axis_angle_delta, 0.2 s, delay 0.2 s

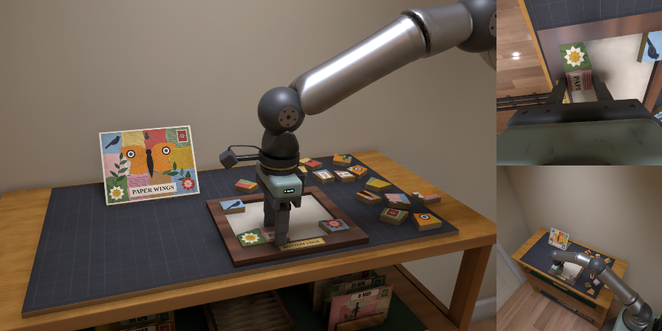R 696 -62 40, 1 0 -100, -4 -100 0, 52. Base. Camera 942 545 449, -28 -87 -40, -95 30 1

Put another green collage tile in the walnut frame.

position: -2.7 -0.1 2.3; rotation: 0.00 0.00 1.00 3.9; gripper: 5.5
